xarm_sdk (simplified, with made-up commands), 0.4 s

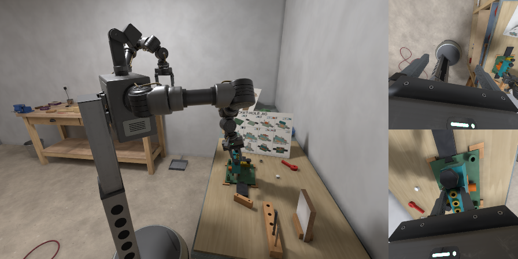R 524 -299 132, 19 -17 -97, -72 64 -26, 33. L 359 260 488, 0 0 -100, 57 -82 0, 110. Base. Camera -112 -998 691, 44 82 -37, 87 -49 -5
right.set_servo_cartesian([524.3, -298.6, 131.9, -164.9, 0.1, -131.9])
right.set_gripper_position(254)
left.set_servo_cartesian([359.5, 260.0, 488.3, 179.8, -0.2, 34.7])
left.set_gripper_position(850)
base.move(0.0, 0.0, 0.0)

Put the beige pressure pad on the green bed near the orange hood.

right.set_servo_cartesian([516.4, -295.8, 164.9, -165.3, -0.2, -130.8])
left.set_servo_cartesian([359.4, 260.2, 488.4, 179.8, -0.2, 34.7])
base.move(-0.2, 0.0, 0.0)
